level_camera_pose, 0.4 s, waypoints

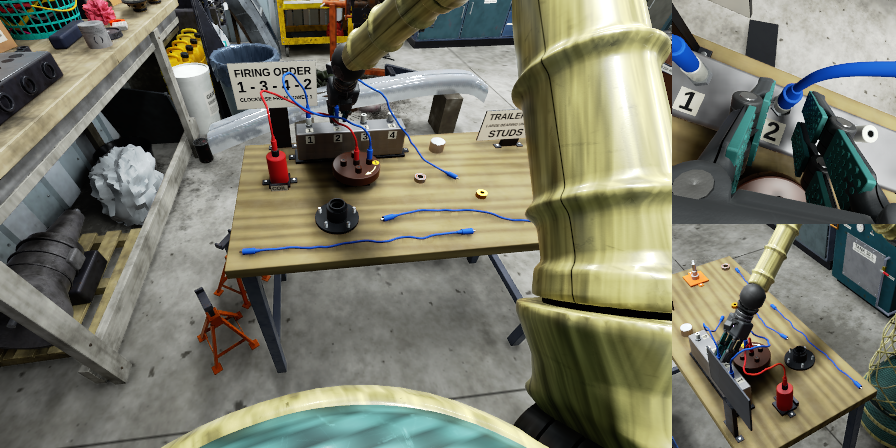R 5 458 923, -11 82 56, 98 0 21, 28. Base. Camera 619, 0 72 69, 100 0 0
R501614481489582556598500521028 B500500500

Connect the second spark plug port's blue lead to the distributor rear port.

R502612479489583554598499521028
